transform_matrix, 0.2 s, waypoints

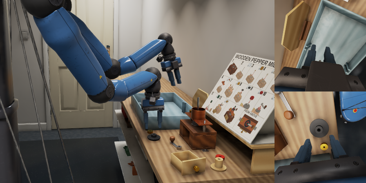R 483 143 55, 4 -4 -100, -100 4 -4, 50. L 648 363 202, 29 -7 -96, -93 -24 -26, 25. Base. Camera 192 -1075 505, 17 96 -23, 99 -17 2
right matrix: -0.039 -0.998 0.043 0.483 -0.998 0.037 -0.043 0.143 0.041 -0.044 -0.998 0.055; gripper: 0.050
left matrix: 0.208 -0.935 0.287 0.648 -0.969 -0.238 -0.071 0.363 0.135 -0.264 -0.955 0.202; gripper: 0.025
base: 0.000 0.000 0.000

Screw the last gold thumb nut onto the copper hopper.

right matrix: -0.080 -0.997 0.007 0.480 -0.997 0.080 -0.007 0.177 0.006 -0.008 -1.000 0.040
left matrix: 0.208 -0.935 0.288 0.648 -0.969 -0.238 -0.072 0.364 0.136 -0.263 -0.955 0.202
